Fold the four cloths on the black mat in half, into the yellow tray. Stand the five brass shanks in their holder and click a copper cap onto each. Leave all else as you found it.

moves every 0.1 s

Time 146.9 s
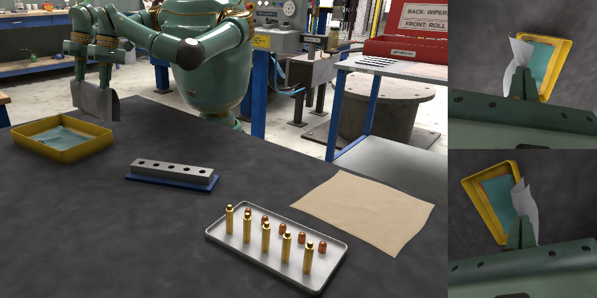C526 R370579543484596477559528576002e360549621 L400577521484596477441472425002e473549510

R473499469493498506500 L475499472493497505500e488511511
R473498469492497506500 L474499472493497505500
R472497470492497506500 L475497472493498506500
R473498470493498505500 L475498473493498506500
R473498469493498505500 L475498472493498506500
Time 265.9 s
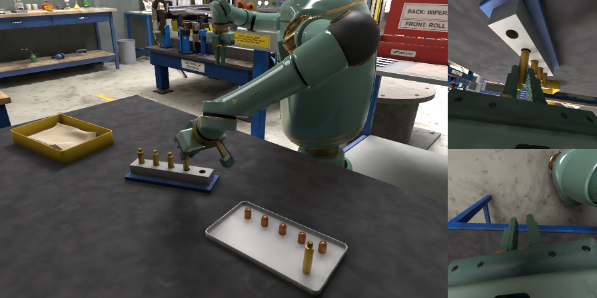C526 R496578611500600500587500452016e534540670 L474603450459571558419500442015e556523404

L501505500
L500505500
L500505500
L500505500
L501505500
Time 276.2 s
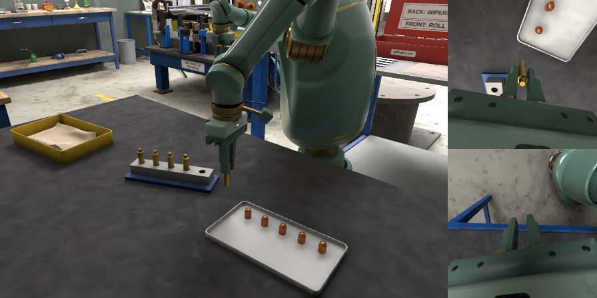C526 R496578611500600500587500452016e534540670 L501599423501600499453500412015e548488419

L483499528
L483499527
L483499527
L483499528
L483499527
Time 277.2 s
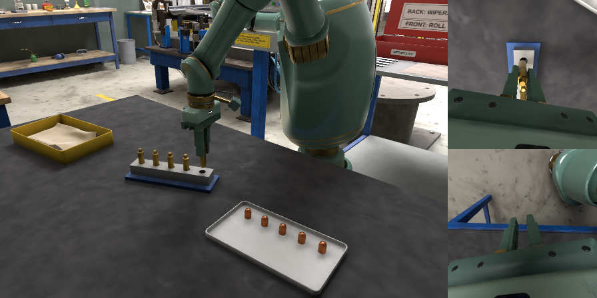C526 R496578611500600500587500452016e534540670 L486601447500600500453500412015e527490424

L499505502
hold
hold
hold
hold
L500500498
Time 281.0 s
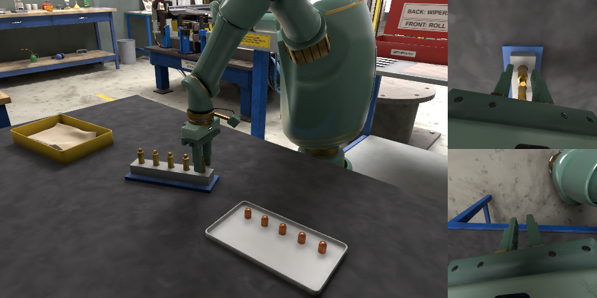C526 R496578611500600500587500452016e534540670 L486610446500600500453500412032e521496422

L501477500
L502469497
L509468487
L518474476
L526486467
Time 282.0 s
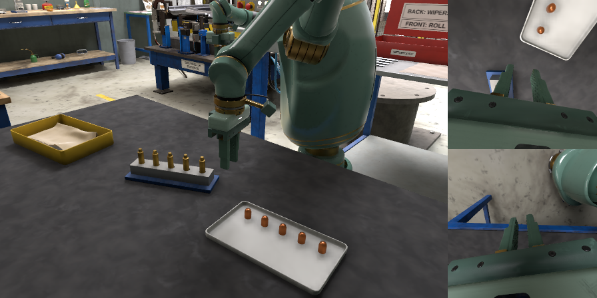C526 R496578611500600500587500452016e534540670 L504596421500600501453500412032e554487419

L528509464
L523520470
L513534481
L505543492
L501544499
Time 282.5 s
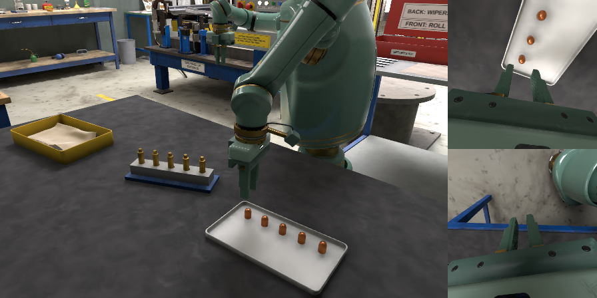C526 R496578611500600500587500452016e534540670 L513609409500600501453501412032e557495414

L501538500
L501527500
L501517500
L500507500
hold
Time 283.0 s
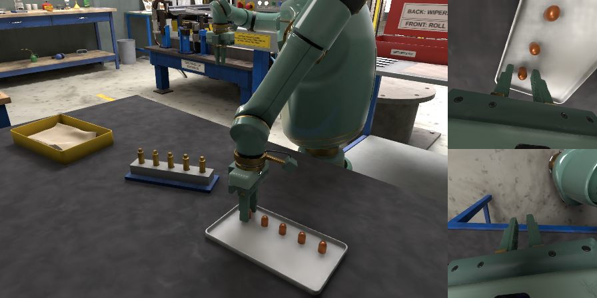C526 R496578611500600500587500452016e534540670 L514622409500600500453500412032e550503410

hold
hold
L501500500500500500468
hold
hold
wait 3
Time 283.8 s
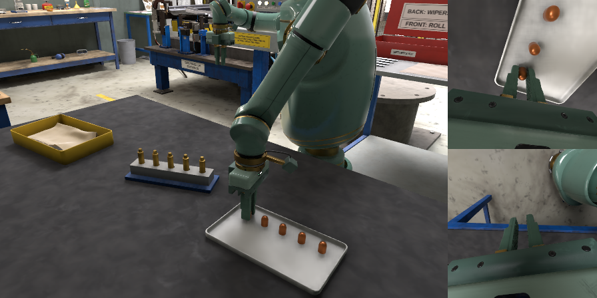C526 R496578611500600500587500452016e534540670 L514622409500600500453500412015e550503410

L500496500
L500493500
L500486500
L499481501
L496474504
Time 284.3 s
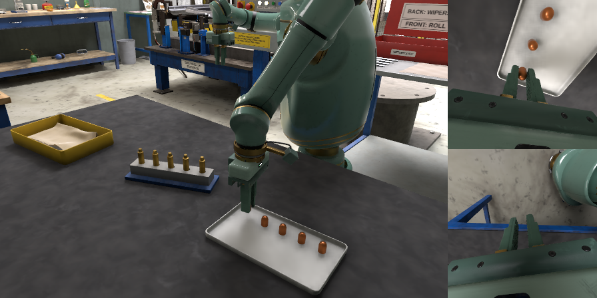C526 R496578611500600500587500452016e534540670 L513615409500600500453500412015e552499412

L490471507
L484473512
L478479516
L475482518501500501500
L474482519
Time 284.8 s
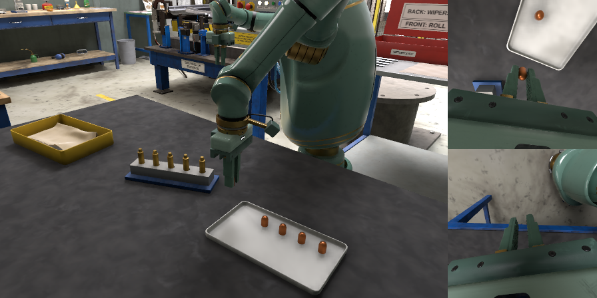C526 R496578611500600500587500452016e534540670 L503603416500600500453500412015e552493415

L475483519
L474485519
L473488519
L472490520
L471494521
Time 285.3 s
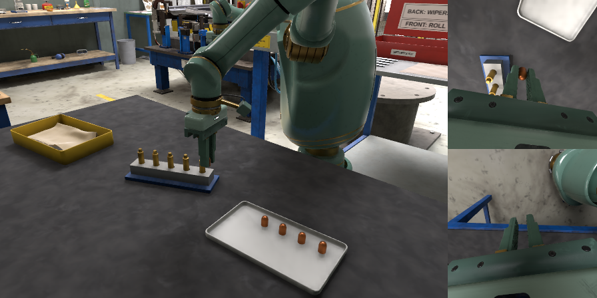C526 R496578611500600500587500452016e534540670 L489596426500600500453500412015e544493416

L471496521500501500500
L471498522
L470499522
L470500522
L471500521
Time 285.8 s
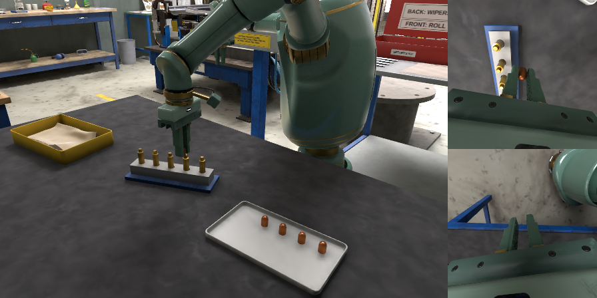C526 R496578611500600500587500452016e534540670 L473596437501600500453500412015e530497417

L471500521
L470500521
L470499522
L471499522
L471499522
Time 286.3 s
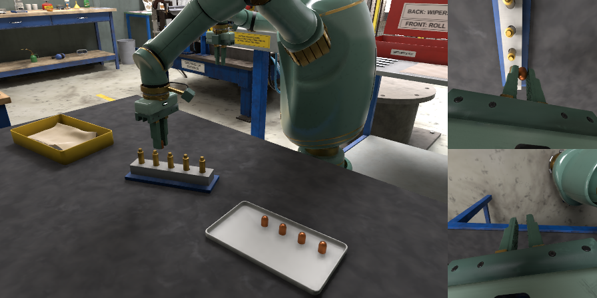C526 R496578611500600500587500452016e534540670 L458596448501600500453500412015e514499425

L471500521
L470500521501501501500e476507517
L472500521e478514512
L478503517e483516507
L485506511e488516503
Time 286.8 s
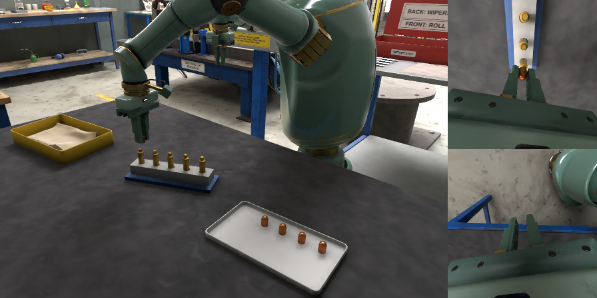C526 R496578611500600500587500452016e534540670 L444597458500600500453500412015e502503433

L492507505e493514499
L497507501e498509497
Le499505498
L501501500
hold
hold
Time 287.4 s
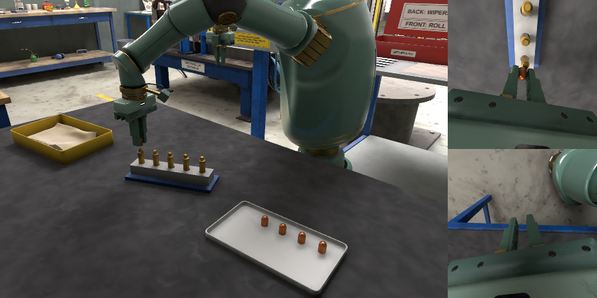C526 R496578611500600500587500452016e534540670 L443599459500600500453500412015e500508433

L501501498
L501502497
L501503496
L501502497
L501501498
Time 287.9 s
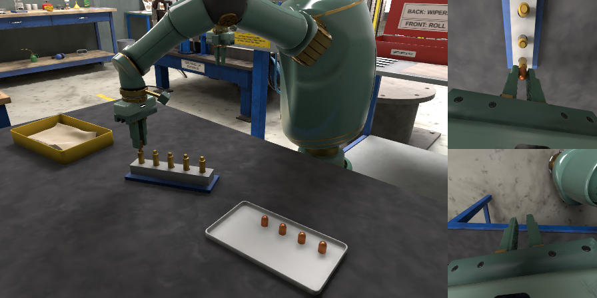C526 R496578611500600500587500452016e534540670 L443600457500600500453500412015e500508432

hold
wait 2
L500500501
L500501501
L500502500
L500502500
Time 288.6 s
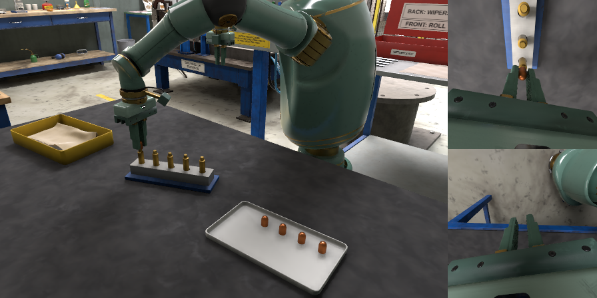C526 R496578611500600500587500452016e534540670 L443601457500600500453500412015e500509432

L501502500
hold
L501502500
L500502500
L500502500
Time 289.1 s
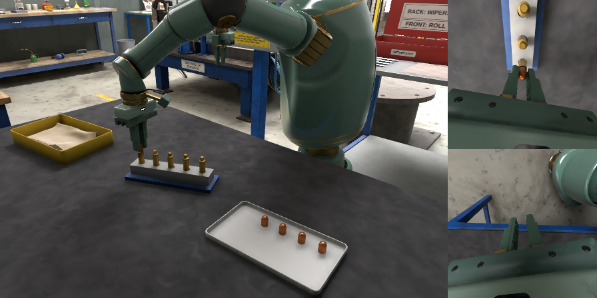C526 R496578611500600500587500452016e534540670 L443603457500600500453500412015e499509432

L500501500
L501501500
L501502500
L501502500
L500503500
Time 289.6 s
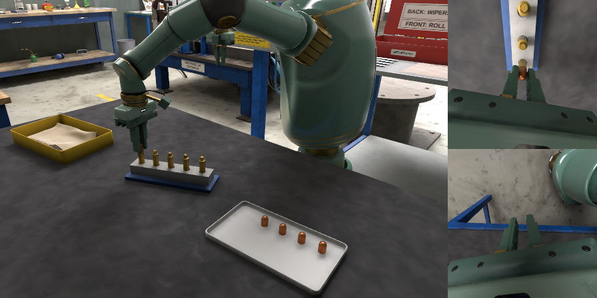C526 R496578611500600500587500452016e534540670 L443603457500600500453500412015e499510432

L500499500
hold
hold
hold
hold
hold
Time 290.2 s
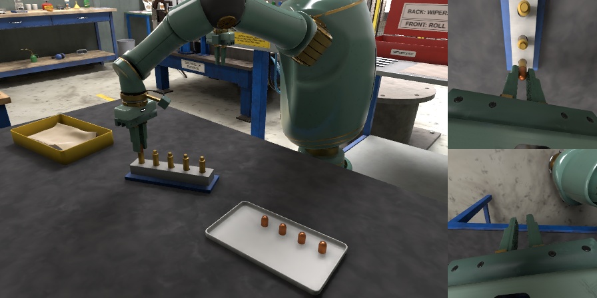C526 R496578611500600500587500452016e534540670 L443603457500600500453500412015e499510432

L501501500
L501504500
L501507500
L500508500
L501508499
L501507499
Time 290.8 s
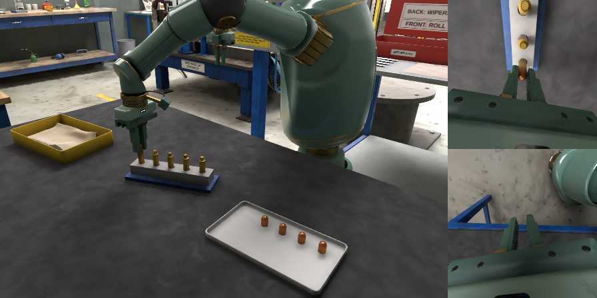C526 R496578611500600500587500452016e534540670 L443604458499600500453500412015e499510433

hold
L502508499
hold
L502508499
hold
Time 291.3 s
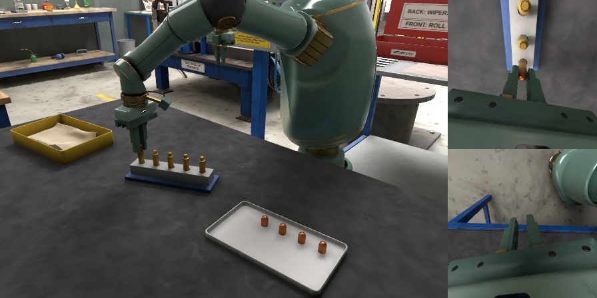C526 R496578611500600500587500452016e534540670 L443604458499600500453500412015e499510433

L501508499
hold
L502509499
hold
hold
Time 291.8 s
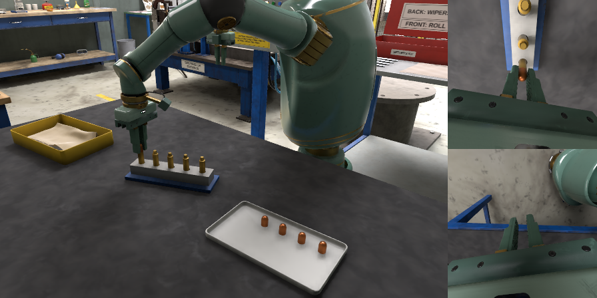C526 R496578611500600500587500452016e534540670 L443604458499600500453500412015e499510433

hold
L500502499
L501502499
L502500499
L502498499
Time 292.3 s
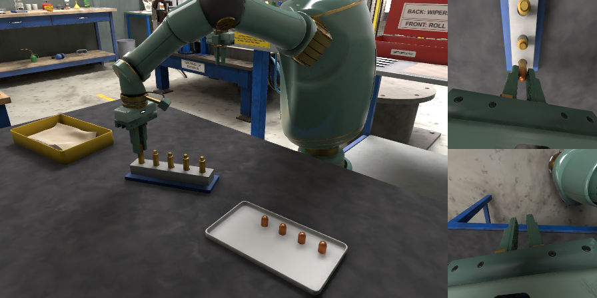C526 R496578611500600500587500452016e534540670 L443604457499600500453500412015e499510432

hold
hold
hold
L501499500500500500517
hold
L501499500
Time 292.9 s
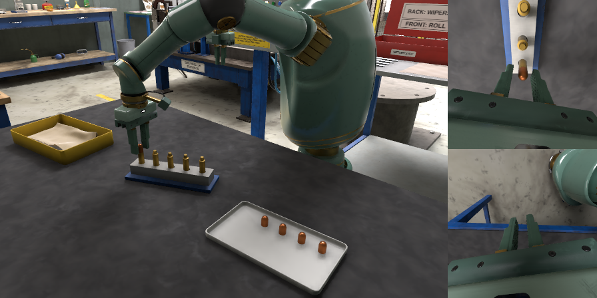C526 R496578611500600500587500452016e534540670 L443604457500600500453500412032e499510432

hold
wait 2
L500495500
L501488500
L503478498
L508472495
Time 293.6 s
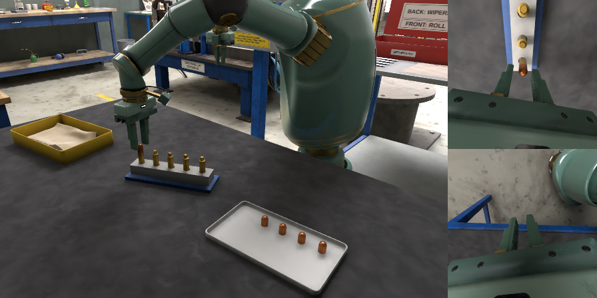C526 R496578611500600500587500452016e534540670 L443599457500600500453500412032e501508431

L519477485
L532488476499499499500
L539496471
L540498470
L541499470
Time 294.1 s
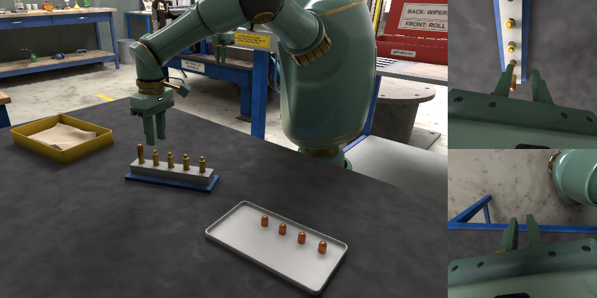C526 R496578611500600500587500452016e534540670 L459592446500600500453500412032e518506418

L541500470
L540501472e545513478
L539501473e540495490
L540500472499499499500e538478499
L541499471
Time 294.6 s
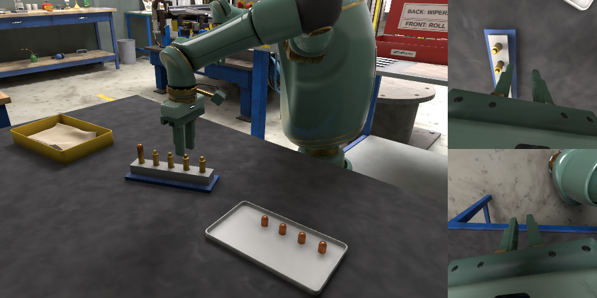C526 R496578611500600500587500452016e534540670 L478593433499600501453500412032e541508409

L542499470
L542500470
L542500470
L542499471
L542499472
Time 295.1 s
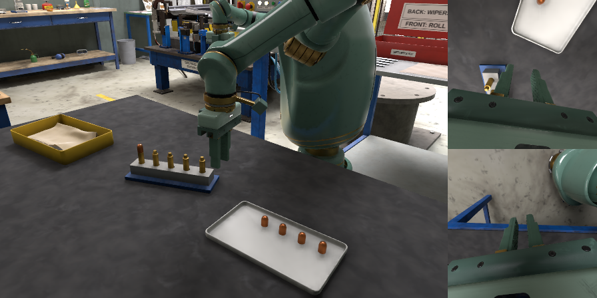C526 R496578611500600500587500452016e534540670 L500593418500600500453500412032e561497413

L541499472
L540500471
L540501472
L533513478
L522528485
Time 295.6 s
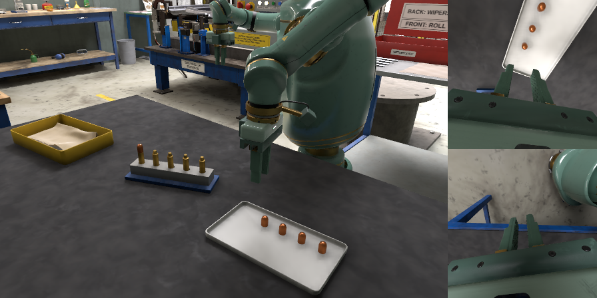C526 R496578611500600500587500452016e534540670 L520595404499600500453500412032e576495418

L511541492
L504546496
L501543499e483524484
L500538500
L500528501
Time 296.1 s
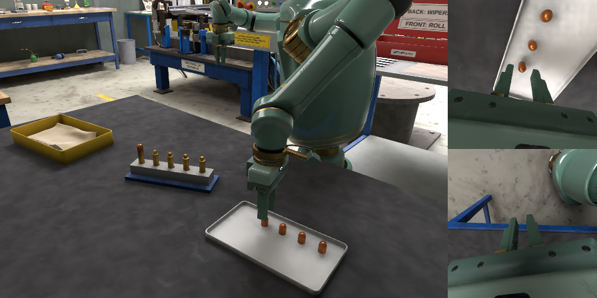C526 R496578611500600500587500452016e534540670 L522617402500600500453500412032e569506410

L500518500
L500508500
hold
hold
L500499500500500500468
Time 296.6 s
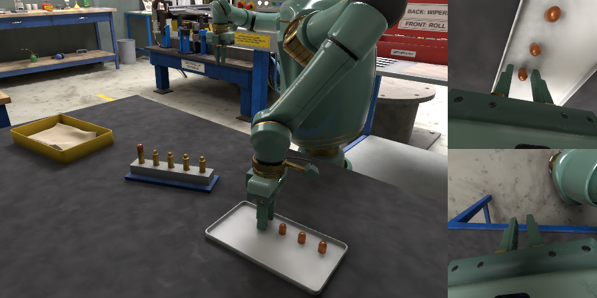C526 R496578611500600500587500452016e534540670 L522622402500600500453500412032e566508409

hold
hold
hold
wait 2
L501497500
L501493500
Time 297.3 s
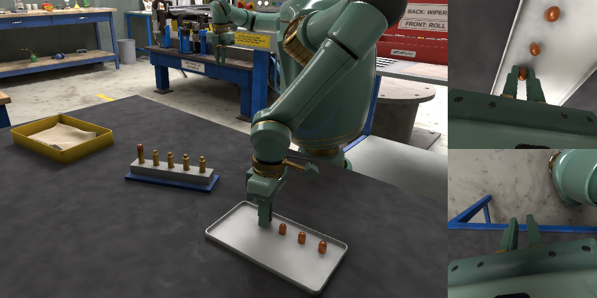C526 R496578611500600500587500452016e534540670 L522621402500600500453500412015e567508409

L500486500
L499480501500499500500
L495474504
L491472508
L484474513e503491505
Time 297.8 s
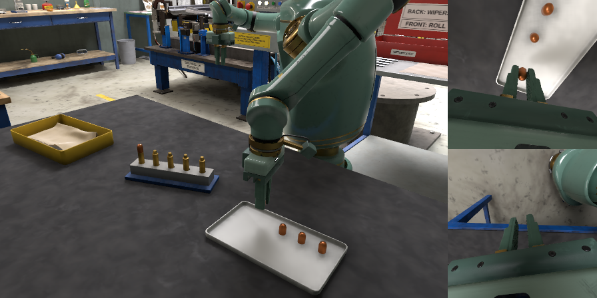C526 R496578611500600500587500452016e534540670 L520609404500600500454500411015e570502412

L479478517
L476482519
L475483519
L474484520
L474484520
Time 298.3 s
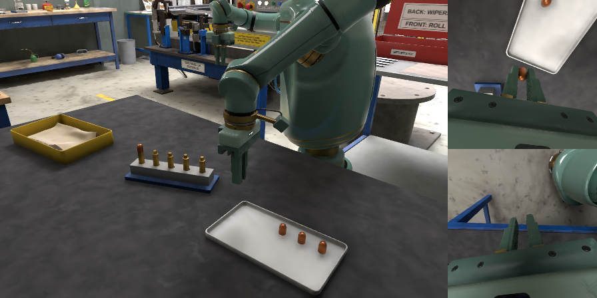C526 R496578611500600500587500452016e534540670 L507600414501600500454500411015e565500412

L474487520
L473490521e483508494
L472494522
L471497522
L472499522
